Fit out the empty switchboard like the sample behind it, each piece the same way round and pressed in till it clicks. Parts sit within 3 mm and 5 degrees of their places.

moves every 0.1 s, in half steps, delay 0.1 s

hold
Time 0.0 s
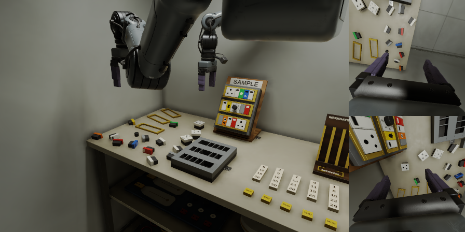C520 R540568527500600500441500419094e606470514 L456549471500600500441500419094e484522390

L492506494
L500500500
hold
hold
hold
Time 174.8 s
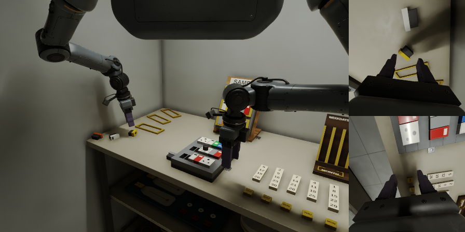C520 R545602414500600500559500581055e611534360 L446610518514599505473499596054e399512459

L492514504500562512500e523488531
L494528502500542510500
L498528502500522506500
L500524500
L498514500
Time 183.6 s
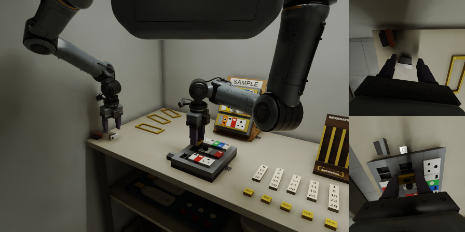C520 R523608460500600500559500581044e565551391 L424616512488598513574500567055e391506455

hold
hold
hold
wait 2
R500504498 L498508500
R500510498502500500500 L498518502502500500500
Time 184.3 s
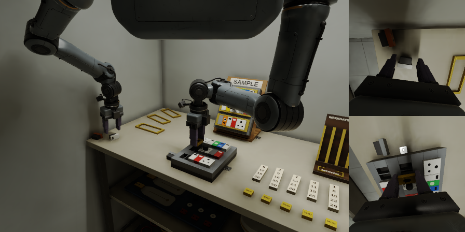C520 R523608460500600500559500580044e565551391 L424617512488598513574500567055e392506455

R502516500 L498526502
R502518502 L496530502500498500460
R500522502 L494526504500498500460
R498526500 L498516502500500500460
R498528500 L500506502
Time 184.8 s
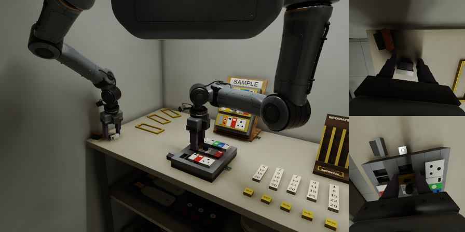C520 R523613460500600500559500580044e572551395 L423624512488598513574500567049e394509455

R500528500 L498502502500500500460
R500530500 L498500502500500500490
R500526500 L498500500502500502490
R500526500 L498500500502500500490
R500524500 L496500500500500500500
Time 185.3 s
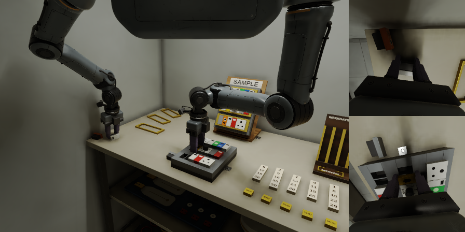C520 R523615460501600500559499581044e575551398 L423624512488598514574500567035e395510455

R500518500
R500510500
R498502500
R500496500
hold
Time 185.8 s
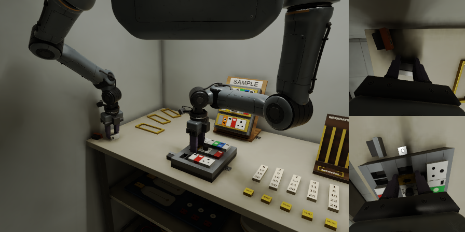C520 R523615460500600500559500580044e575551397 L423624512488598514574500567035e394510455

hold
L502500500
hold
hold
hold
R500496500500500500511 L500490500
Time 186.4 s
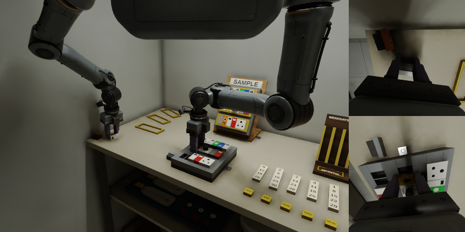C520 R523615460500600500559500580044e575551397 L423624512488598514574500567035e394510455

L502476500
L506458500498498498500
L518446497496496494500
L548452490491492482500
L579468481485486473500
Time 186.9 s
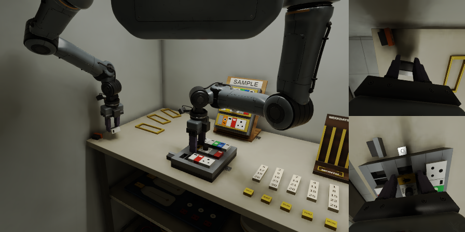C520 R523614460500600501559499580055e575551397 L426614512491599512572498569035e391506455

L605482478483482465500
L623488478482480457500
L629490473482480453500
R498498498 L629490475484482453500
R498486500 L629488477488484452500
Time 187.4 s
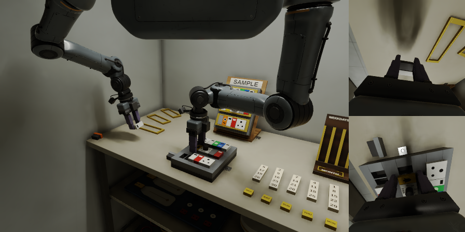C520 R523615460500600500559500580055e575551397 L458609505528596498556486582035e395510456

R500470504 L629486477490484452500e516530487
R497450518510492502500 L627486478492486452500
R489434540520484505505 L623486480496488452500
R484432571532474509500 L614486484498488456500
R475436591542464513500 L598486487501490462500
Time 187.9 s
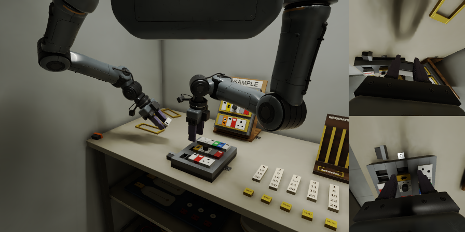C520 R521602467496599511552492585055e569551394 L493605499568574497535472590035e400519452

R475446595545458514500e663462642 L580488491501494468500
R475464587539460517500e661436640 L558492494501496478500
R476480571529466517500e616432606 L536496495502496486500
R484496547518480511500e562450562 L514498496
R491506524508492506500e529472531
